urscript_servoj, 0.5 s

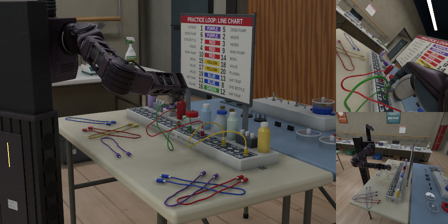R joints -66 50 51 119 124 -36 -68, 299 -367 163, 38 22 -90, 78 44 44, 1, tips 12 29 104, 13 47 105, 5 38 53, -8 36 47, -18 35 43. Torso joints 648. Base. Camera -1146 -1191 526, 84 49 -22, 50 -86 0
servoj([-1.1574, 0.8647, 0.8984, 2.0780, 2.1595, -0.6339, -1.1799])
rq_move(251)
set_thumb([0.012, 0.029, 0.104])
set_index([0.013, 0.047, 0.105])
set_middle([0.005, 0.038, 0.053])
set_ring([-0.008, 0.036, 0.047])
set_little([-0.018, 0.035, 0.043])
set_torso([0.648])
set_base([0.000, 0.000, 0.0000])

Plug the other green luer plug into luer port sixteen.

servoj([-1.1680, 0.7858, 0.9034, 2.1076, 1.6288, -0.4135, -0.2626])
rq_move(255)
set_thumb([0.016, 0.050, 0.096])
set_index([0.018, 0.027, 0.095])
set_ring([-0.008, 0.035, 0.048])
set_base([0.000, 0.000, 0.0005])
